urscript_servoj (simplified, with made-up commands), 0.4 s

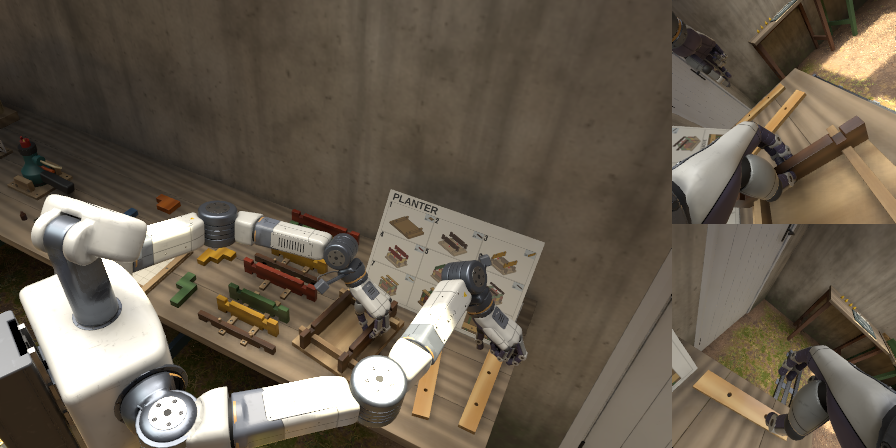R joints 89 27 -82 46 47 -90 83, 748 -363 995, 0 1 -100, 41 -91 0, 54, tips 15 12 124, 24 81 125, 6 81 125, -10 40 66, -22 39 59. L joints 78 10 -83 68 91 -54 -21, 606 -100 910, -1 -3 -100, -28 96 -3, 8, tips 15 -36 124, 24 -59 126, 7 -59 125, -10 -43 56, -22 -42 51. Torso joints 672. Base. Camera -14 -735 1994, 47 60 -64, 80 -60 2
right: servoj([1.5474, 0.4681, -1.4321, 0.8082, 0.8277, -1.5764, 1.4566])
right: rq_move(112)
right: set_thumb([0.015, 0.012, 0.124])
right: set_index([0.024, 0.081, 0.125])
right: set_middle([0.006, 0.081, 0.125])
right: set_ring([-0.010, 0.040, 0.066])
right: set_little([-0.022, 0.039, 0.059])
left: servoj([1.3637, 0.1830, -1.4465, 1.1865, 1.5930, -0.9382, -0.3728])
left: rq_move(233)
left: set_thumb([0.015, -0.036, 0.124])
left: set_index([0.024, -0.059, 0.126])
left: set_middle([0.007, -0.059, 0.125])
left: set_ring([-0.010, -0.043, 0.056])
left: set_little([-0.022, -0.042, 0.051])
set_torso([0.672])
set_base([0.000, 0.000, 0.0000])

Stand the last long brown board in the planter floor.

right: servoj([1.5468, 0.4605, -1.4324, 0.7915, 0.8279, -1.5702, 1.4500])
right: set_little([-0.021, 0.040, 0.059])
left: servoj([1.3374, 0.1752, -1.4479, 1.1611, 1.5868, -0.9235, -0.3984])
left: rq_move(255)
left: set_thumb([0.019, -0.060, 0.114])
left: set_index([0.021, -0.045, 0.121])
left: set_middle([0.006, -0.048, 0.119])
left: set_little([-0.021, -0.041, 0.051])
set_base([0.000, 0.000, 0.0001])
